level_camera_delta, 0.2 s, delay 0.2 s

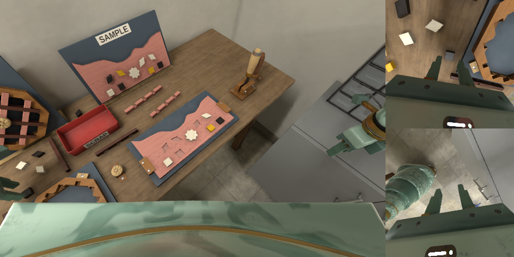R 431 474 197, 0 100 -1, 95 1 30, 38. L -526 535 93, -1 100 0, 71 1 -71, 37. Base. Head 0 60. Camera 587, 0 87 50, 100 0 0

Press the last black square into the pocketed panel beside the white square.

R500500500500500500501 L500524501500500499500 B500500500
